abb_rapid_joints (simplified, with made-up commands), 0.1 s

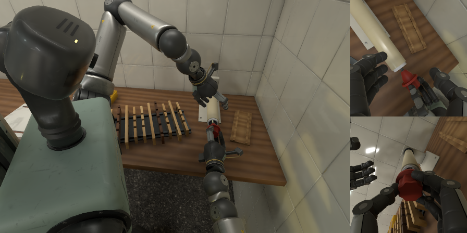R joints 49 34 -78 122 7 -20 -153, 494 150 123, 47 89 -1, 38 -21 -90, 32, tips 0 -22 144, 23 14 145, 0 27 147, -23 15 145. L joints 151 39 -120 130 -73 7 -70, 516 203 230, 57 9 -82, 37 -92 15, 72, tips 0 45 145, 23 -44 147, 0 -44 146, -23 -44 147. Torso joints 625. Base. Camera 162 -315 630, 27 75 -61, 94 -34 0
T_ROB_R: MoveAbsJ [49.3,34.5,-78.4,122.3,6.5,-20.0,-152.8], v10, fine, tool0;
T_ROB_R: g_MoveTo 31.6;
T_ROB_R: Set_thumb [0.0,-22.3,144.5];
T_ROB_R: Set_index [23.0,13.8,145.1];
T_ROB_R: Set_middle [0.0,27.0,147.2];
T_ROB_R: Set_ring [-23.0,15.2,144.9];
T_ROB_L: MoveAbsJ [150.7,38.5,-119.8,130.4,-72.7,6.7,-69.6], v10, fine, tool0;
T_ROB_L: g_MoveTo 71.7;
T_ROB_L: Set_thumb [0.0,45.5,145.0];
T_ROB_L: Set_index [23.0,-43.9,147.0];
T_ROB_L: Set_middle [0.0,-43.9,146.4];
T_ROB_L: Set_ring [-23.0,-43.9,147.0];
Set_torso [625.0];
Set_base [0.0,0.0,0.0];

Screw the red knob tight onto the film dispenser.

T_ROB_R: MoveAbsJ [49.5,33.5,-78.4,121.3,6.4,-20.2,-152.8], v40, fine, tool0;
T_ROB_R: g_MoveTo 16.4;
T_ROB_R: Set_thumb [0.0,1.1,134.8];
T_ROB_R: Set_index [23.0,10.1,143.8];
T_ROB_R: Set_middle [0.0,2.5,139.0];
T_ROB_R: Set_ring [-23.0,7.5,142.4];
T_ROB_L: g_MoveTo 72.1;
T_ROB_L: Set_thumb [0.0,45.9,145.0];
T_ROB_L: Set_index [23.0,-44.3,147.0];
T_ROB_L: Set_ring [-23.0,-44.7,147.0];
Set_base [0.1,0.2,0.0];
